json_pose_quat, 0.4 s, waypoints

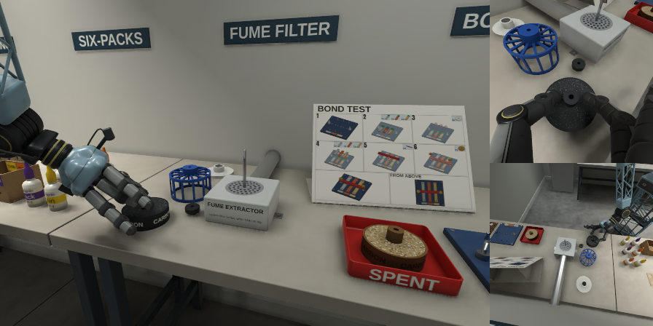R 699 54 65, 76 2 -65, 5 -100 2, 37, tips 0 -31 175, 30 125 157, 0 29 178, -30 125 157. Camera 720 -564 334, 36 88 -31, 93 -38 0
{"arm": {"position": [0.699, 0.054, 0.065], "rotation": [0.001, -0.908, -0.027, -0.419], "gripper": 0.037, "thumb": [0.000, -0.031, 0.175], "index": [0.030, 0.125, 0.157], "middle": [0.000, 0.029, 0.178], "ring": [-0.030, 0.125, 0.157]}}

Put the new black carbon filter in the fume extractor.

{"arm": {"position": [0.700, 0.055, 0.057], "rotation": [0.003, -0.908, -0.031, -0.419], "gripper": 0.025, "thumb": [0.000, -0.024, 0.175], "index": [0.030, 0.124, 0.157], "middle": [0.000, 0.018, 0.176], "ring": [-0.030, 0.124, 0.158]}}
